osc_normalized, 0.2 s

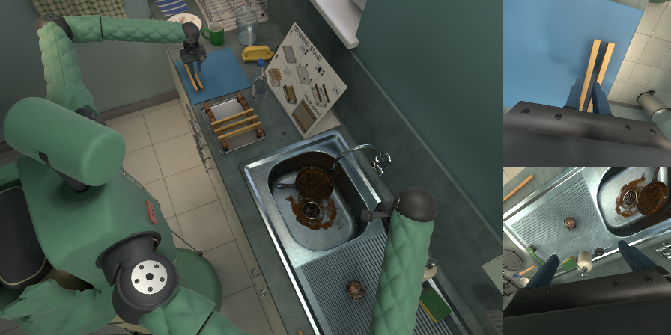R 683 -410 1221, 0 0 -100, 36 93 0, 110. L 594 680 948, 0 0 -100, -99 14 0, 20. Base. Camera 215 -485 2140, 25 42 -87, 86 -50 0

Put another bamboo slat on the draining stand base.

[0.000, 0.000, 0.000, 0.000, 0.000, 0.000, -1.00, -0.003, -0.010, -0.118, 0.000, 0.000, 0.000, 0.64, 0.000, 0.000, 0.000]
